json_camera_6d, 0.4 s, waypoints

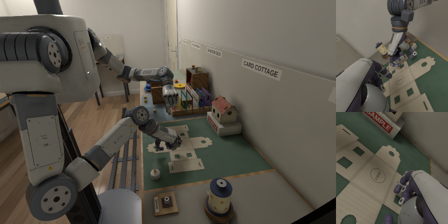R 5 164 722, 9 88 47, 99 -15 9, 27, tips 16 18 107, 17 76 108, 6 43 71, -10 40 62, -21 39 56. L 3 -4 858, 9 99 13, -11 -12 99, 50, tips 15 -2 125, 15 -91 126, 6 -44 74, -10 -40 66, -22 -39 60. Base. Camera 504, -5 -88 -47
{"right": {"position": [0.005, 0.164, 0.722], "rotation": [-0.147, -0.460, 0.876, 0.985, -0.148, 0.088], "gripper": 0.027, "thumb": [0.016, 0.018, 0.107], "index": [0.017, 0.076, 0.108], "middle": [0.006, 0.043, 0.071], "ring": [-0.010, 0.040, 0.062], "little": [-0.021, 0.039, 0.056]}, "left": {"position": [0.003, -0.004, 0.858], "rotation": [-0.990, 0.104, -0.100, -0.112, -0.120, 0.986], "gripper": 0.050, "thumb": [0.015, -0.002, 0.125], "index": [0.015, -0.091, 0.126], "middle": [0.006, -0.044, 0.074], "ring": [-0.010, -0.040, 0.066], "little": [-0.022, -0.039, 0.060]}, "base": [0.000, 0.000, 0.000]}

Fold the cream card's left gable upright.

{"right": {"position": [-0.079, 0.161, 0.759], "rotation": [-0.136, -0.460, 0.877, 0.983, -0.173, 0.062], "gripper": 0.027, "thumb": [0.016, 0.018, 0.107], "index": [0.017, 0.076, 0.107], "middle": [0.006, 0.043, 0.074], "ring": [-0.010, 0.040, 0.065], "little": [-0.021, 0.038, 0.058]}, "left": {"position": [0.032, 0.049, 0.850], "rotation": [-0.989, 0.112, -0.096, -0.134, -0.418, 0.899], "gripper": 0.050, "thumb": [0.015, -0.002, 0.125], "index": [0.015, -0.092, 0.126], "middle": [0.006, -0.044, 0.074], "ring": [-0.010, -0.040, 0.066], "little": [-0.021, -0.039, 0.060]}, "base": [0.000, 0.000, 0.000]}
